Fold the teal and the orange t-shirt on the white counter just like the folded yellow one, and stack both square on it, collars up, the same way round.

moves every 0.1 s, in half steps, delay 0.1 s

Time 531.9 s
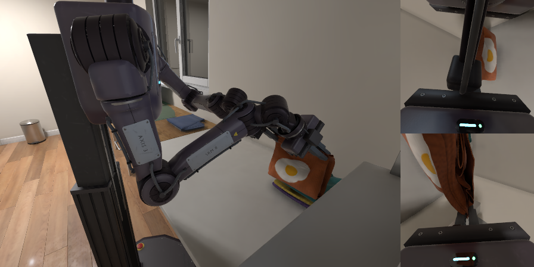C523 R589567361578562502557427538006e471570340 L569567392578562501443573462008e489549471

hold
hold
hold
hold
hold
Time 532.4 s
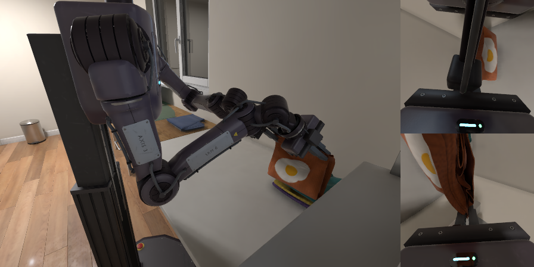C523 R589567361578562502557427538006e471570340 L569567392578562501443573462008e489549471

hold
hold
hold
hold
hold
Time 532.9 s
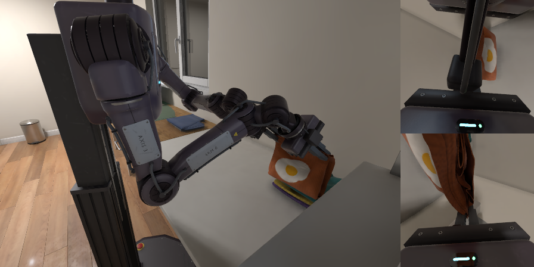C523 R589567361578562502557427538006e471570340 L569567392578562501443573462008e489549471

hold
hold
hold
hold
hold
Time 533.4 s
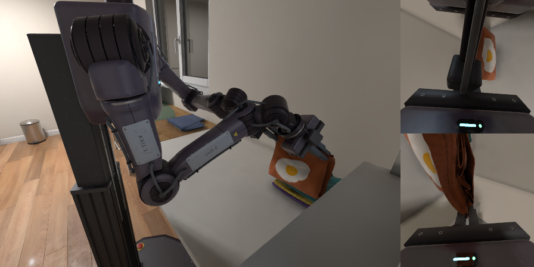C523 R589567361578562502557427538006e471570340 L569567392578562501443573462008e489549471

hold
hold
hold
R505502506 L505502506
R511506511 L511506509
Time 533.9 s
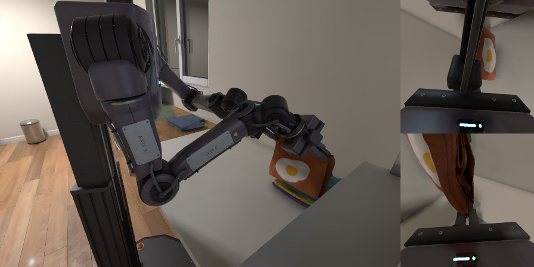C523 R589567361578562502557427538006e471570340 L569567392578562501443573462008e489549471

R513508513498500500500 L513510511
R513508513 L511510511498500502500
R511508509498502502500 L511510511
R509512509e517496513 L511512509498500502500
R511512509498500502500e515496515 L511512509498500502500
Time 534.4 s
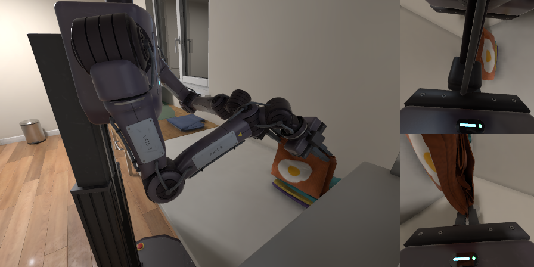C523 R593570364577563501558428539006e474570341 L573570395577563501442572461008e486552471

R511512509496500502500e517494513 L511512509496500502500
R511512509496500502500e517494511 L511512509496500502500
R511510511498500502500e517494509 L511512509498500502500
R511508511498500504500 L511508509498500502500e484518481
R513508511 L511508511498500502500e484518479
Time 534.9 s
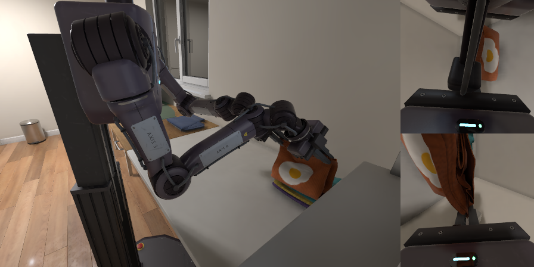C523 R597574367576565499560431540006e478569343 L577574397576565499440569460008e482555468

R513510509498500502500 L513510511498500502500e488512483
R511510509498500502500 L513508511498500502500e493508485
R513508511498498502500 L513510511498500504500e493508485
R513508511498500504500 L511510511498500504500
R513508511498500504500 L513508511498500502500
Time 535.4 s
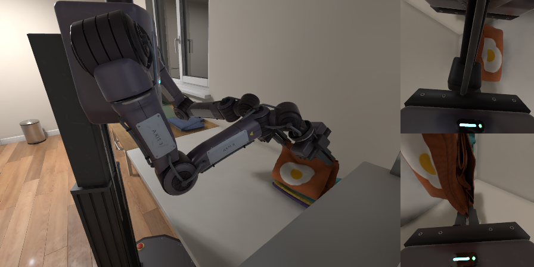C523 R601577369574568498562434542006e482567345 L581577400573568498438566459008e479559464

R511508511498500502500 L513508509496500502500
R511508509498500502500 L511508509496500502500
R513508509496500504500 L511510511498500504500
R513508511496500504500 L513508511498500504500
R513508511496500504500 L513508511496500504500
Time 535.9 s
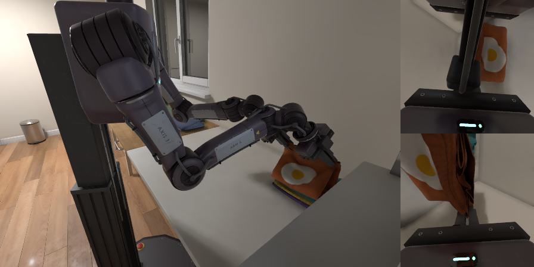C523 R605580372571570496565437543006e488565347 L585580403571570497435563457008e477561461

R511508511 L513510511496500504500
R511508511498500504500 L513508509
R511508511496500504500 L511508509498500502500
R513508511496500504500 L511508511496500504500
R511510509498500504500 L511512511496500504500
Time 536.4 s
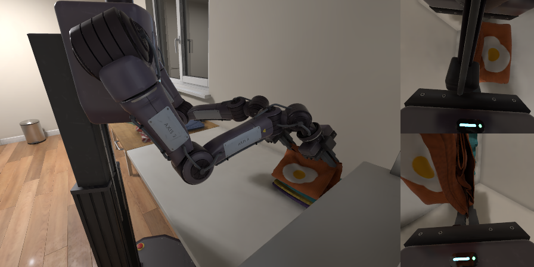C523 R610583375568573494567441545006e493562349 L590583406569573495433560456008e477561457

R511510507498500504500 L511510509496500504500
R511510507496500504500 L511510507496500504500
R511512509496500504500 L511512509496500504500
R509514509496500504500 L511512509496500504500
R509512509496500504500 L511512509497500506500
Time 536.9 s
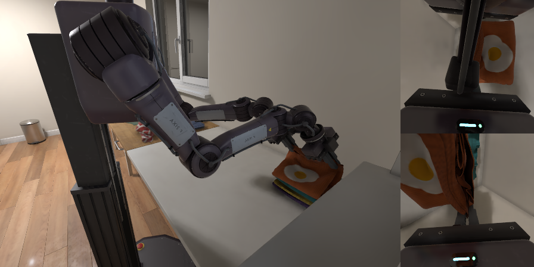C523 R614586378565576492570445546006e498559352 L593586408565576492431555454008e478561453

R509512509496500504500 L511512509497500506500
R509512507496500504500 L509514507496500504500
R511512507497500506500 L509514507496500504500
R509514507497500506500 L509514507497500506500
R509514507497500506500 L507514507497500506500
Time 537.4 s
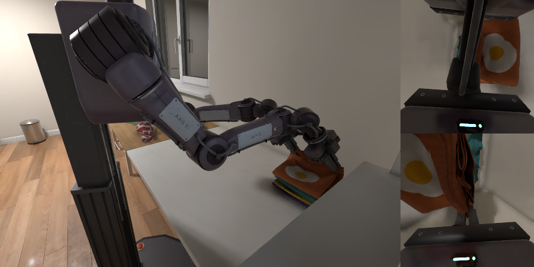C523 R617591380561579489572450548006e502555354 L597591410561579490428550452008e480561450

R509514507495500507500 L507514507495500507500
R509512507495500507500 L509514509495500507500
R505514506496500504500 L507514505497500506500
R502508502498500502500 L502508504
hold
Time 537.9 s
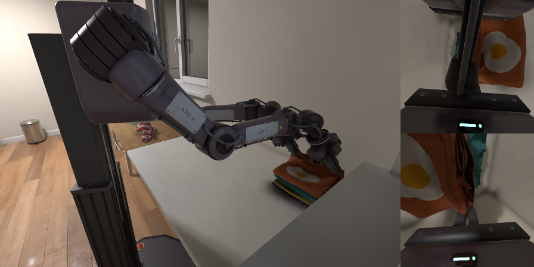C523 R620595382556582486575457550006e507550357 L600595412556582486425543450008e483559446

hold
hold
hold
hold
hold
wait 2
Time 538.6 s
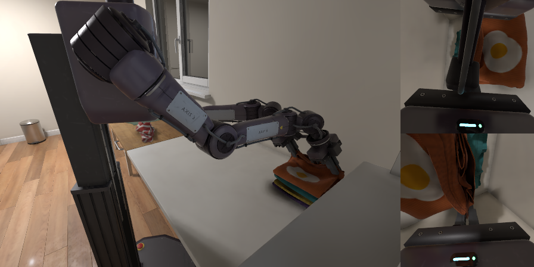C523 R620595382556582486575457550006e508550357 L600595413556582486425543450008e483559446

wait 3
R496498500500500500530 L498498498498500500528
hold
L498498500500500500500
hold
hold
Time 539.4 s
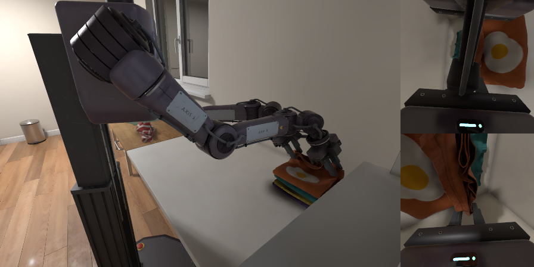C523 R620596382556582486575457550030e508550357 L600595413556582486425542450036e483559446

hold
hold
R502496502 L502496504500500498500
R511492509502500498500 L511494509502500496500
R515492513 L515492513
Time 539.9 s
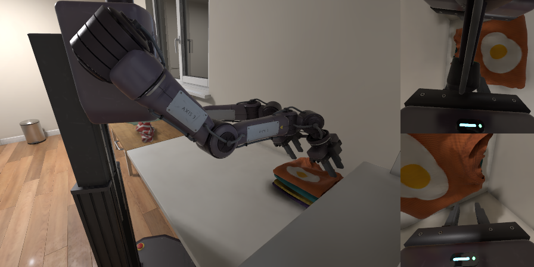C523 R621595382556582486575457550036e508549358 L601595413556581486425543450036e483559446

R515492515504498496500 L515492513502500498500
R515494513 L517494513504500496500
R515494511504500496500 L517496513504498496500
R515494511504500496500 L515496513503498494500
R515498513503500494500 L515500513503500494500
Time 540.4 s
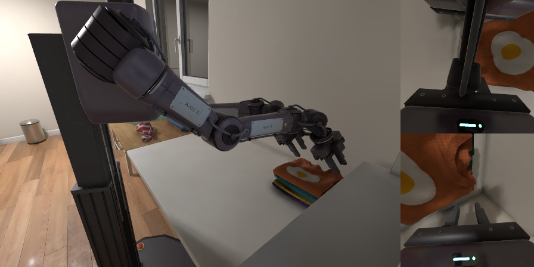C523 R626594386559580489574453549036e511545360 L606594417559580489427547451036e486556448

R515498513505500491500 L517500515503500494500
R515500513505500493500 L517500513505500493500
R517500511505500493500 L515502513505500491500
R515500513505500491500 L517500513505500491500
R515500513507500489500 L517500515507500489500
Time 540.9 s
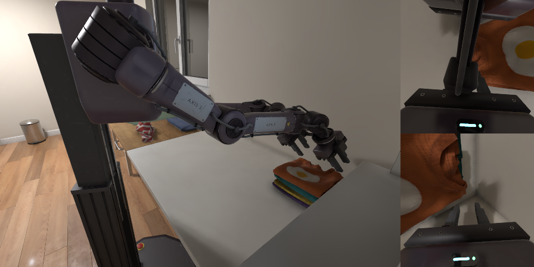C523 R632595390564577492570446547036e513541362 L611595420564576492430554453036e488554450

R515500513509500487500 L517498513509500487500
R515500511509500487500 L515502513509500487500
R515500511509500487500 L517500513509500487500
R509498509505500490500 L511500511505500491500
L502498504502500496500
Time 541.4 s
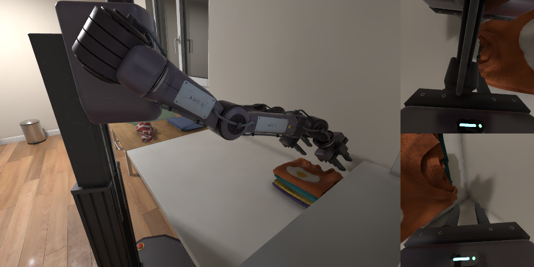C523 R637596394572569497564435542036e515539363 L617596424572569497437565457036e490553453

R496496498 L498498500
hold
hold
hold
R494496497
R492496497
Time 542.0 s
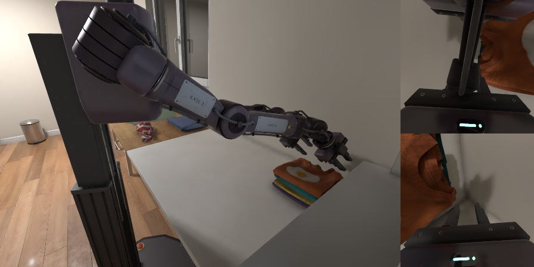C523 R638596394573569497563435542036e515538364 L617596424573568498437565458036e490553453

R492496497
hold
hold
R490474495502500500500 L492476497502500498500
R485450493502500498500e482524500 L487452493
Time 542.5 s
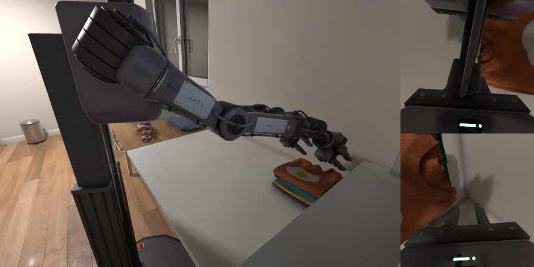C523 R637596394573569497563435542036e515539363 L617596424573568498437565458036e490553453

R481444490502500496500e482524500 L483444491502502498500
R479448490 L479450492
R479454488 L477456492502500500500
R475460488502500500500 L473460488
R469462485 L469462487
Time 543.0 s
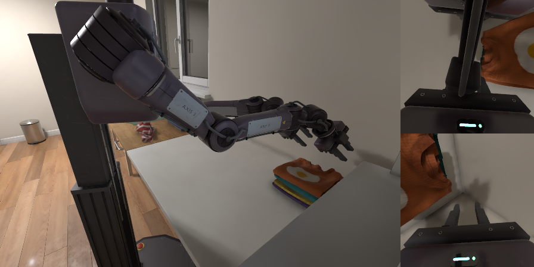C523 R633583392574568498562433541036e508547362 L613583422574567498438567459036e488555456

R462464483 L463464485502498500500
R456466482500498500500 L456466484
R454468482 L454466484
R454470482 L454472484
R456474482e481516490 L456476482
